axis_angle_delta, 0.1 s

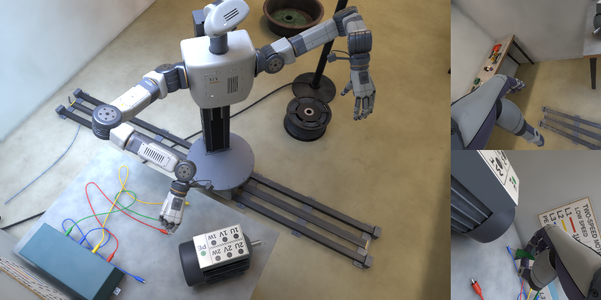R 636 -337 173, 11 -49 -87, 95 -21 24, 2, tips 18 34 106, 18 57 108, 7 45 63, -10 43 56, -22 42 51. L 429 401 387, 0 0 -100, -100 0 0, 96, tips 15 12 123, 21 -106 124, 4 -106 125, -13 -107 122, -28 -104 102. Base. Camera 1047 -225 1289, -51 13 -85, 25 97 -1

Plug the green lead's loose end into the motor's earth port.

right position: 2.4 1.6 2.8; rotation: -0.88 0.20 0.43 10.4; gripper: 0.0; thumb: 0.1 0.7 -0.4; index: 0.2 -0.9 -0.5; middle: 0.0 -0.1 0.0; ring: 0.0 0.0 0.0; little: 0.1 -0.1 0.1
left position: 0.0 0.0 0.0; rotation: -0.95 -0.30 -0.11 0.1
